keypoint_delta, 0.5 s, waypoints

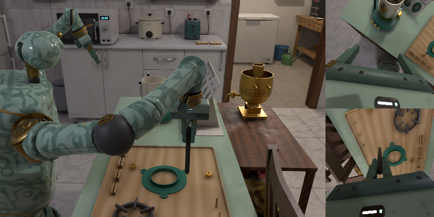R 81 450 790, 1 100 -1, -100 1 7, 14. L -318 359 1389, 39 91 16, 38 0 -92, 110. Base. Camera 705, 0 41 91, 100 -1 0

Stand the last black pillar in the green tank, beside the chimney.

R392434659485501501513501501 B500500500
